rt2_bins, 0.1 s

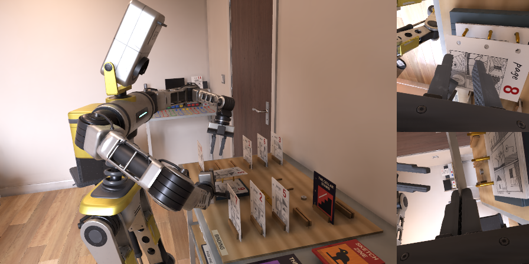R 336 91 115, 9 99 -13, 9 -14 -99, 1. L 340 213 183, -20 -27 -94, 97 9 -23, 26. Base. Camera 470 -940 604, -17 95 -27, 99 16 -5

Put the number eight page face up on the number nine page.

0 128 127 126 128 130 128 255 127 129 127 128 128 128 194 128 128 128
